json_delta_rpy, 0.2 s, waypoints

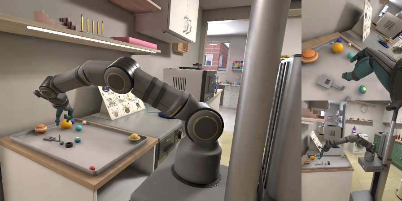R 665 8 83, 33 2 -94, 9 -100 1, 26, tips 13 13 105, 12 66 106, 5 36 62. Base. Camera -47 519 348, 46 -87 -18, -88 -48 5

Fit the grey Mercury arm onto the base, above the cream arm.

{"arm": {"position": {"x": 20.4, "y": 39.5, "z": -18.7}, "rotation": {"roll": 0.6, "pitch": -0.7, "yaw": 5.6}, "thumb": {"thumb_x": 0.1, "thumb_y": 0.1, "thumb_z": 0.0}, "index": {"index_x": 0.0, "index_y": 0.2, "index_z": 0.0}, "middle": {"middle_x": 0.5, "middle_y": -0.2, "middle_z": -0.7}}, "base": {"forward": 0.0, "left": 0.2, "turn_left": 0.0}}
